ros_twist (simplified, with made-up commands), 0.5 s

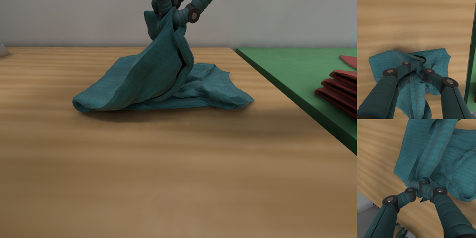R 397 18 159, 15 42 -90, 39 -86 -34, 0, tips 0 3 142, 12 -5 143, -12 16 145. L 597 21 160, 9 -10 -99, -15 -98 9, 0, tips 0 11 145, 12 -2 146, -12 -2 146. Base. Head 0 42. Camera 185 0 160, 74 0 -67, 0 -100 0

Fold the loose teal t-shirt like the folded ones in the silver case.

right_twist: {linear: {x: 0.000, y: -0.061, z: -0.062}, angular: {x: 0.08, y: 0.07, z: -0.11}}
right_gripper: {position: 0.000}
right_thumb: {thumb_x: 0.000, thumb_y: 0.000, thumb_z: 0.000}
right_index: {index_x: 0.000, index_y: 0.000, index_z: 0.000}
right_middle: {middle_x: 0.000, middle_y: 0.000, middle_z: 0.000}
left_twist: {linear: {x: 0.001, y: -0.062, z: -0.063}, angular: {x: 0.11, y: -0.03, z: 0.14}}
left_gripper: {position: 0.000}
left_thumb: {thumb_x: 0.000, thumb_y: 0.000, thumb_z: 0.000}
left_index: {index_x: 0.000, index_y: 0.000, index_z: 0.000}
left_middle: {middle_x: 0.000, middle_y: 0.000, middle_z: 0.000}
cmd_vel: {linear: {x: 0.000, y: 0.000}, angular: {z: 0.000}}
head: {pan: 0.00, tilt: 0.00}
